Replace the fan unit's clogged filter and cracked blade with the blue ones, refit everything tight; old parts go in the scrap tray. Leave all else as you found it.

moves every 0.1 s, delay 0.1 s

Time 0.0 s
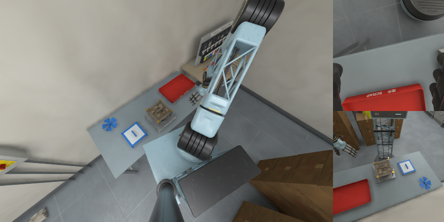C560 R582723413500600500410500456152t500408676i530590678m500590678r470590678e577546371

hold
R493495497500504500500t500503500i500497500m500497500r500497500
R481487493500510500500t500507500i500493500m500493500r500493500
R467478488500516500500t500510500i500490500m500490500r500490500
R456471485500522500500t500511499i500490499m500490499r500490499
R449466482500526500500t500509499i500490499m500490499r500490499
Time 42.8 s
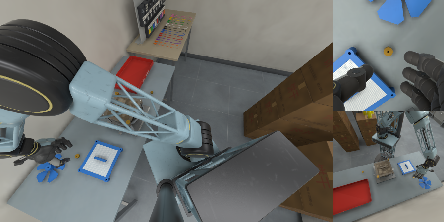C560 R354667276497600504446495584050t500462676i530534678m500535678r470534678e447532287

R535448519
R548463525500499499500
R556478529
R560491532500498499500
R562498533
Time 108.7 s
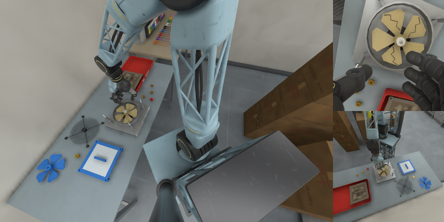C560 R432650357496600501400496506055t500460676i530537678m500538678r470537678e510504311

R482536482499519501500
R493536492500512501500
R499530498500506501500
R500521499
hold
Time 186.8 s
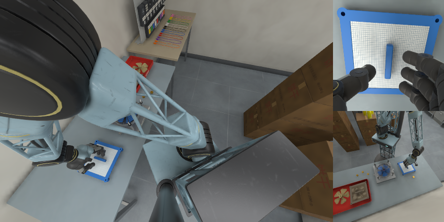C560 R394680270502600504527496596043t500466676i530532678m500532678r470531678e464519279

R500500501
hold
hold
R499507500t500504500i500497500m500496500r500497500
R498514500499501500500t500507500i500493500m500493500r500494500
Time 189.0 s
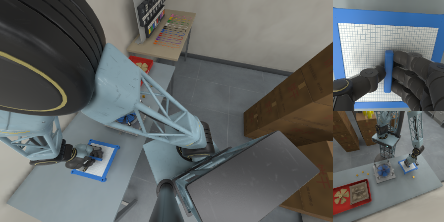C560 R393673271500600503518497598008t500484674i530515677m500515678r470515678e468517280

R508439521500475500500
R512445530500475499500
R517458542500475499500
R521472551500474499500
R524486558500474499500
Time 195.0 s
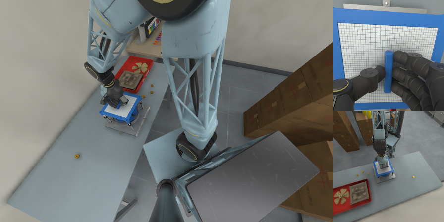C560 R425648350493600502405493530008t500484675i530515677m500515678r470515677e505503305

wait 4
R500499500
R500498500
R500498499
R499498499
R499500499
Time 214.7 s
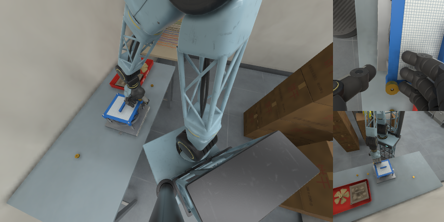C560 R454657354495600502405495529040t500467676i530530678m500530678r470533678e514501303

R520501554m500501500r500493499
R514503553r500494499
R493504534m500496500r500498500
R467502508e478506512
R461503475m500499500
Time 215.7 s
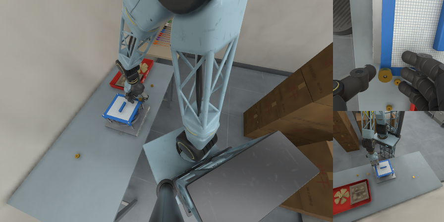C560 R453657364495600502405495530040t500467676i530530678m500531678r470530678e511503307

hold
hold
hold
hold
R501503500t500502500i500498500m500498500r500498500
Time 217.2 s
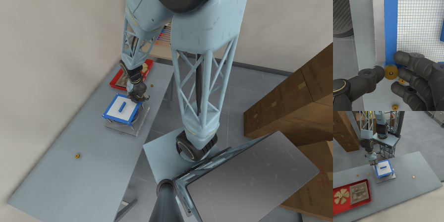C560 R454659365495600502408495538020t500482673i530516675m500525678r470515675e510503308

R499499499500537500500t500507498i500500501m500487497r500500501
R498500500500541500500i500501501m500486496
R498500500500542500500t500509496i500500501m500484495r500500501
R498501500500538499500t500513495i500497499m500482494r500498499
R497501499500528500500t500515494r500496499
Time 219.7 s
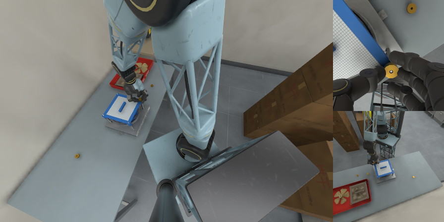C560 R452658364504600503583495555019t500483674i530509674m500525679r470509674e501504303

hold
hold
Rt500508497m500488496
R502500501t500501500m500499500
Rt500499500i500501500m500501500r500501500
hold
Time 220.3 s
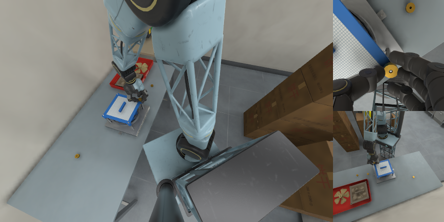C560 R452658364504600503584495554021t500482675i530509674m500526679r470509674e501504303

Rt500500499i500502500m500501499r500502500
Rt500500499i500502500r500502500
Rt500497500i500505501m500504500r500505501
Rt500490501i500513502m500507500r500514502
Rt500484501i500518503m500509500r500518503
Rt500482501i500519503m500510500r500519503
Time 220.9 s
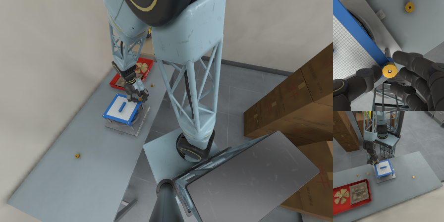C560 R453658364504600503584495554032t500475675i530518676m500531679r470518676e501504303

Rt500486501i500517502m500510500r500517502
Rm500506500
Rt500497500m500502499
R500499500t500499500m500499499
R500489501500498500500t500499500i500502500r500502500
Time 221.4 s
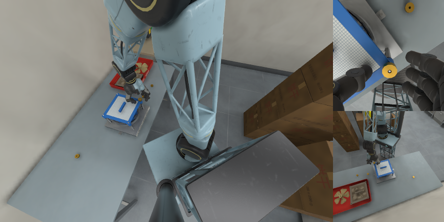C560 R453658364504600503584495554057t500460676i530537678m500540678r470537678e501504303

R500476504500496500500m500499500
R499471520500491501500
R497477539499486501500
R495494555498482500500
R494511560498480500500
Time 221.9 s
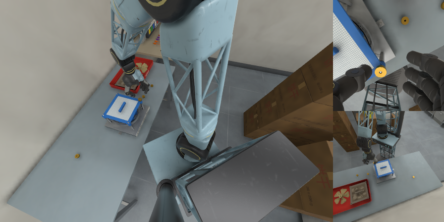C560 R452648375503600503575496566056t500459676i530539678m500539678r470539678e505503303

R495531554499479501500
R496546544499479502500
R498557529500479502500
R499560518500480501500
R499556508500483501500
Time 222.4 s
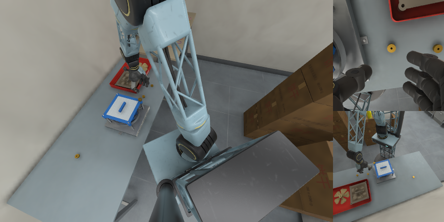C560 R449667397501600500546499589056t500459676i530539678m500539678r470539678e490513325

R499548504500486501500
R500538501500490501500
R501529499500493501500
R500517499
R501507499
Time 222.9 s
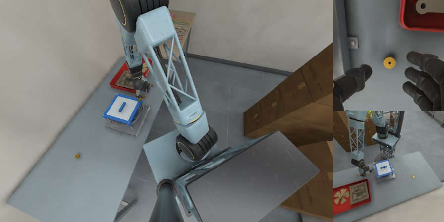C560 R449688399500600499528500596056t500459676i530539678m500539678r470539678e483524340

hold
hold
hold
R498506501t500503500i500497500m500497500r500497500
R496512501t500506500i500494500m500494500r500494500
R496516501t500509500i500491500m500491500r500491500
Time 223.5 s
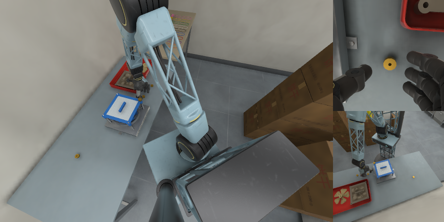C560 R449689399500600500528500596056t500460676i530538678m500538678r470538678e482525342

R498514500t500511500i500489500m500489500r500489500
R500510499t500512500i500488500m500488500r500488500
R501507499t500512500i500488500m500488500r500488500
Rt500505500i500497500m500497500r500497500
R500501500t500504499i500498500m500498500r500498500
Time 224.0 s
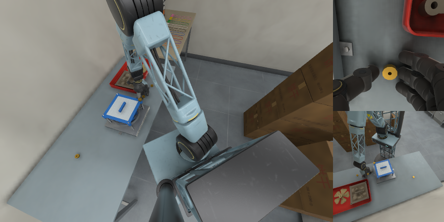C560 R448695399500600500528500596027t500474676i530523678m500524678r470523678e479529345

Rt500508497i500497499m500496499r500497499
Rt500513495i500493498m500492498r500493498
hold
Rt500511496i500495498m500491497r500495498
Ri500497499m500490497r500497499
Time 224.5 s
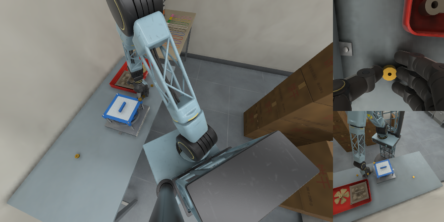C560 R448695399500600500528500596020t500479674i530517677m500523678r470517677e479529345

Rt500510497m500489497
hold
R500493500500498500500
R500480500500496500500
R500464500501493500500i500499500m500487496r500499500
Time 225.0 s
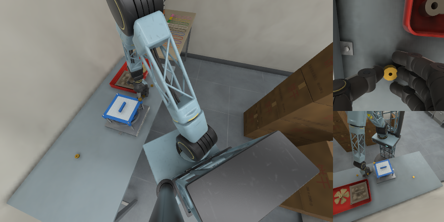C560 R448694399500600500526500597020t500481674i530514676m500524679r470514676e479528345

R500451500501489500500
R498443499502486500500
R495438498502484500500i500499500m500485495r500499500
R489437494502483499500
R482439490502483499500
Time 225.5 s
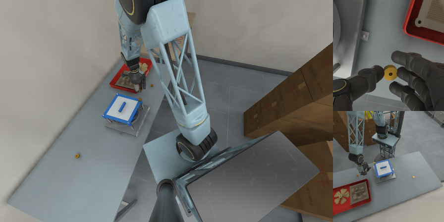C560 R447667398499600503504497600020t500481674i530513676m500524679r470513676e491516332

R472446484501484499500
R461456479501484500500
R452471475501484500500
R449486473502484500500
R451496474502486500500
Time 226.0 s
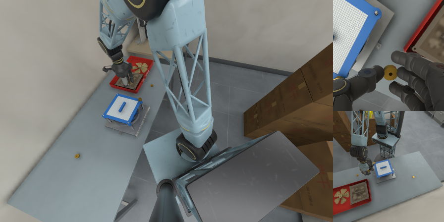C560 R429645389499600506476494597020t500481674i530512675m500524679r470512676e497509318

R457500477501488501500
R466500481500490501500
R474500486500492501500
R483500490500495501500
R492500496
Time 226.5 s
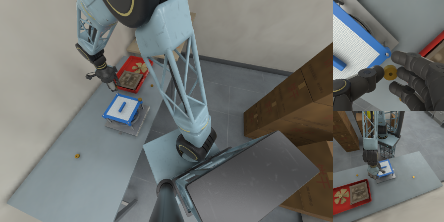C560 R411644379497600508458492590020t500481674i530512675m500524679r470512676e490511317

hold
hold
hold
R500509499502500501500
R499519498503500501500
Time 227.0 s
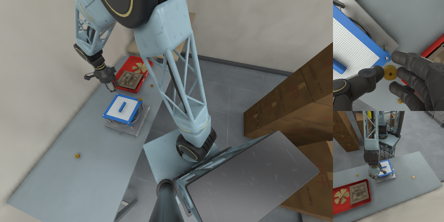C560 R410645378496600508457491590020t500481674i530512675m500524679r470512676e490511317

R499523497503500501500
R498519497503500501500t500508498m500484495
R500510498
R500504499
hold
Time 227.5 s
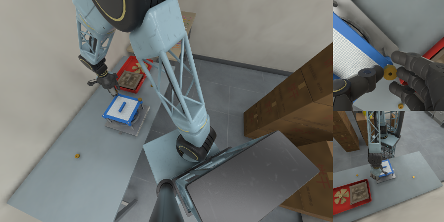C560 R409653377495599512458487590020t500480675i530512675m500523679r470512676e486512317

hold
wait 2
R500502500
R500504500
R501505500
R501505500
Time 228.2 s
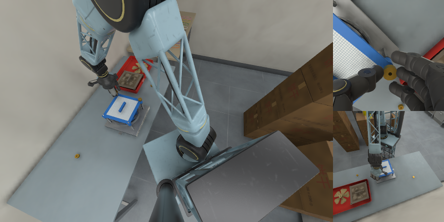C560 R409654377495599512458487590020t500480675i530512675m500523679r470512676e486512317

R500505500
R500506500
R500506500
R500506500t500510497i500499500m500484494r500499500
R500505499
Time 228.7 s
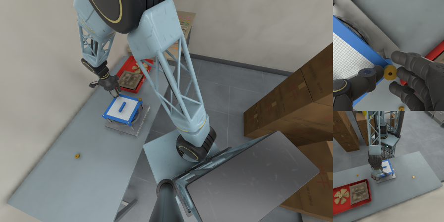C560 R409657377495599512458487590020t500481675i530512675m500524679r470512676e484513318

R500500500
hold
R500500500t500508498m500482494
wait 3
Ri500499500r500499500
Rt500504499m500491498
Rt500499500i500501500m500499500r500501500
Rm500501500
Rt500499500i500502500r500502500
Rt500499500i500502500m500500499r500502500
R497500498499500500500t500498500i500503500m500501500r500503500
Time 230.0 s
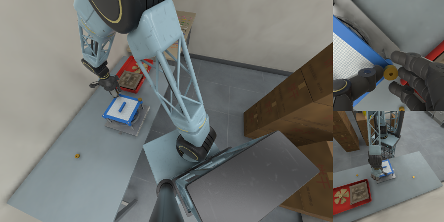C560 R409657377495599512458487590023t500480676i530512675m500526679r470512675e484513318

R481499493496500499500t500493500i500507501m500505500r500507501
R468498487493500497500t500489500i500512502m500508499r500512502
R475499479494500497500t500489500i500514502m500508499r500514502
R495500474m500504499r500509500
R524499490t500496500i500507501m500499500r500508500
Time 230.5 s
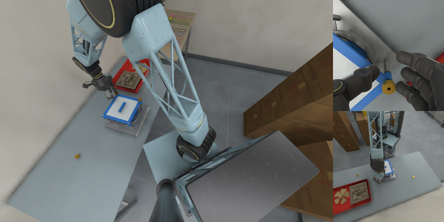C560 R401657372498600505457494590039t500471676i530523677m500533678r470526678e480516320

R543499511m500497500r500503500
R555501524m500497500r500492499
R550500525m500497500r500488499
R520501529m500486498
R485503532r500496500
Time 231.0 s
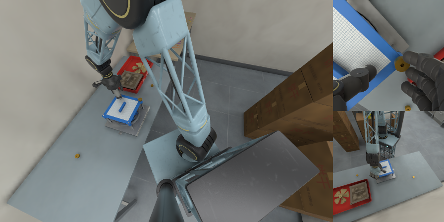C560 R416656376496600505456493590045t500467676i530537679m500536679r470534678e489512319

R454504515i500493499m500498500
R449501488i500498500
R466498461
R488499453t500506499
R518499473
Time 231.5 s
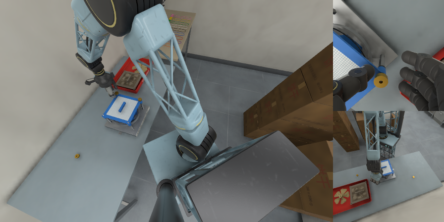C560 R402657377498600504457495590042t500465676i530530678m500530678r470531678e479517323

R540498503t500501500
R555501522r500488498
R550501525r500485497
R521503529r500495499
R484504532m500495499r500499500
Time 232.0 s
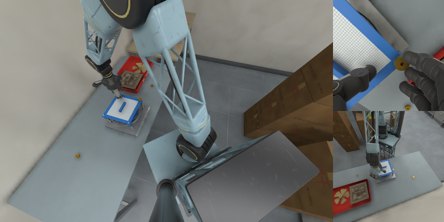C560 R416656376496600506456493590044t500467676i530536679m500535679r470530678e489512319

R454505515i500496500r500502500
R450502489i500499500m500500499
R466498462r500501500
R488499453t500506499m500501500
R518499473t500502500
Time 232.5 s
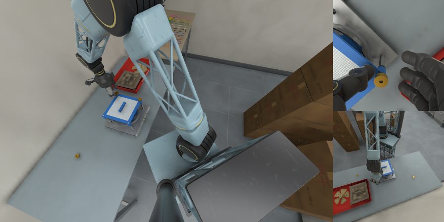C560 R402657377498600504457495590042t500465676i530530678m500530678r470530678e479517323

R540498503
R554501523r500488498
R550501525r500486498
R520504529m500492500r500496499
R483505533m500497500
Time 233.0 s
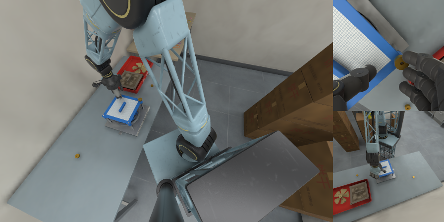C560 R416656376496600506456493590043t500467676i530536679m500533678r470530678e489512319

R455505516i500497500r500502500
R450501488i500499500
R466497461
R487500453t500506499
R518500474t500502499
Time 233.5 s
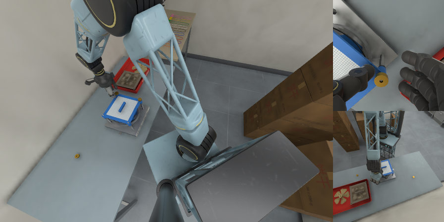C560 R402657377498600504457495590042t500465676i530530678m500530678r470530678e479517322

R541498503
R554501522r500489499
R550501525r500487499
R520504530m500493500r500496500
R483505533
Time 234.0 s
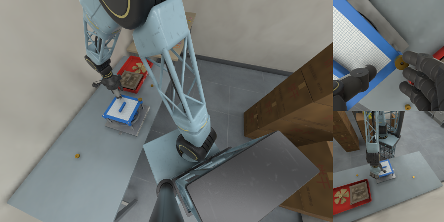C560 R417656376496600506456493590042t500467676i530536679m500533678r470531678e489512319

R454505516i500497500m500499500r500501500
R449501488i500499500
R466497462r500501500
R488499453t500506499
R519499473t500502500i500501500
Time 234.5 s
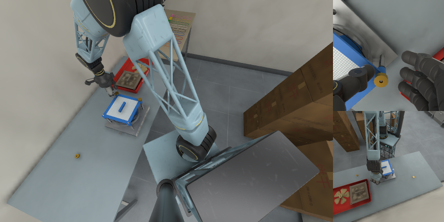C560 R402657377498600504457495590042t500465676i530530678m500530678r470530678e479517322

R541498503
R554501523r500490498
R549502526r500488498
R519504530r500496500
R482504532i500494499r500499500
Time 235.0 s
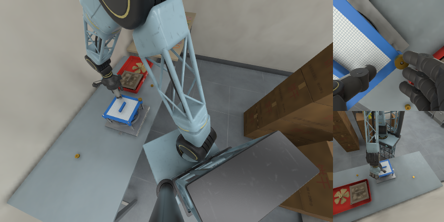C560 R417656376496600506457493590042t500467676i530536679m500533678r470531678e489512319

R454504515i500496500r500501500
R450501488i500499500r500501500
R466498463r500501500
R487500455t500506499
R518499475t500502500
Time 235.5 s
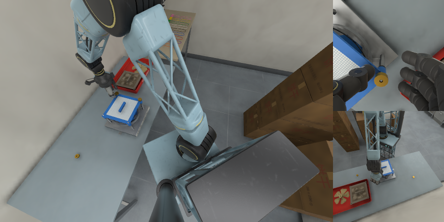C560 R402657377498600504457495590042t500465676i530530678m500531678r470530678e479517322

R540498503t500501500
R554501523r500492499
R549502526r500491499
R520504529r500497500
R485504531i500495499r500499500
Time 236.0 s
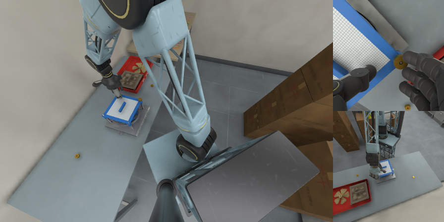C560 R416656376496600506456493590041t500467676i530535679m500532678r470531678e489512319

R456503514r500501500
R452500490i500499500
R481498482
R510500489t500505499
R521500496
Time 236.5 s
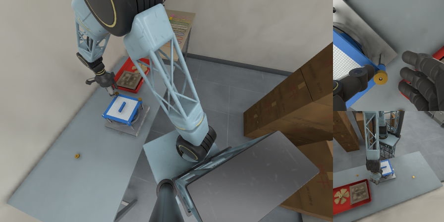C560 R404657379498600505457495590042t500465676i530530678m500530678r470530678e480517324

Rt500501500
hold
hold
hold
hold
